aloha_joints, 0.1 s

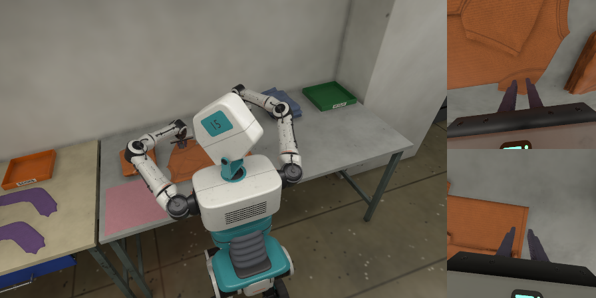R joints 116 20 -121 55 -59 86 27, 602 -206 897, 2 0 -100, 1 -100 0, 34. L joints 115 26 -120 86 89 -59 62, 633 149 853, 47 1 -88, -1 100 0, 24. Torso joints 214. Base. Camera -654 199 1936, 72 -17 -67, -29 -95 -8
[2.013, 0.452, -2.094, 1.501, 1.561, -1.035, 1.074, 0.19, 2.016, 0.352, -2.104, 0.961, -1.030, 1.508, 0.471, 0.27, 0.214, 0.000, 0.000, 0.000]

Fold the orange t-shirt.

[1.950, 0.357, -2.070, 1.237, 1.645, -1.036, 0.897, 0.25, 1.955, 0.307, -2.109, 0.857, -1.059, 1.452, 0.424, 0.27, 0.214, 0.000, 0.000, 0.000]
